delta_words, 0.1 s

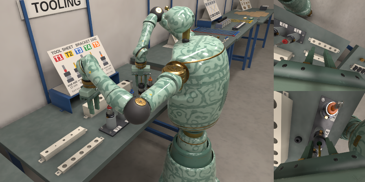R 5 634 1242, 0 100 0, 100 0 -8, 40. L -208 537 823, 0 100 0, -42 0 -91, 30. Base. Camera 1602, -2 48 88, 100 4 0

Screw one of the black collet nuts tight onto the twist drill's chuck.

R right 1 down 1 away 1 tipaway 1 cw 18 close 10 L right 0 B500500500
